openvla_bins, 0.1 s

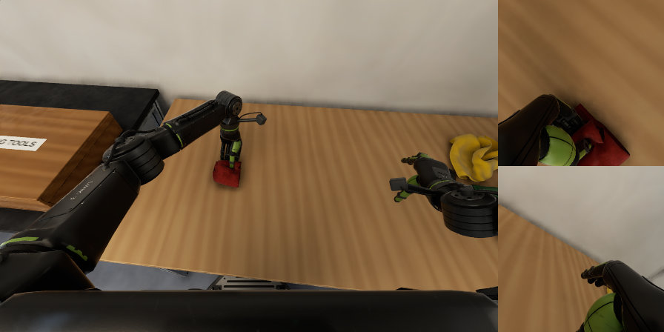R 435 37 531, 16 29 94, 39 -89 21, 96, tips 15 -12 123, 21 105 124, 4 106 125, -12 107 122, -28 105 102. L -61 -2 686, -16 98 15, -15 13 -98, 4, tips 16 -40 123, 20 -59 125, 4 -59 125, -13 -55 122, -28 -56 109. Base. Head 0 54. Camera 1390, 0 -58 -81

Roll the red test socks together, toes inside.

128 128 128 128 128 128 254 128 128 128 128 128 128 128 128 128 128 128 128 128 128 128 128 128 128 128 128 128 0 128 130 129 128 127 128 128 128 128 128 128 128 128 128 128 128 128 128 128 128
